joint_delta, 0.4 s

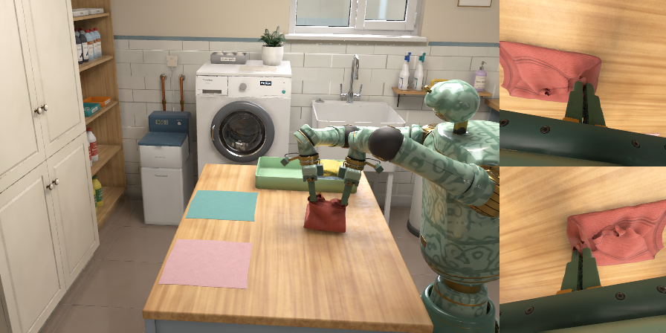R joints 98 15 -75 75 139 -126 -70, 536 -41 110, -16 12 -98, -8 -99 -11, 3. L joints 128 4 -107 104 129 -90 116, 431 -28 109, 18 8 -98, 10 99 10, 4. Torso joints 251. Base. Camera 664 1421 778, 6 -93 -36, -100 -7 1

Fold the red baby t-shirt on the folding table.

R500495499495499500500497 L500505499504498501499497 B494434499
